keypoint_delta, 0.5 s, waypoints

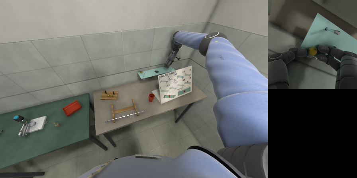R 422 626 956, -8 99 7, -70 -1 -71, 31, tips 0 -28 158, 15 26 160, -15 26 160. Base. Camera 789, 0 74 68, 100 0 0

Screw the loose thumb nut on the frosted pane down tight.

R498501500492501489513501511t500505500i500490500m500490500 B500500500
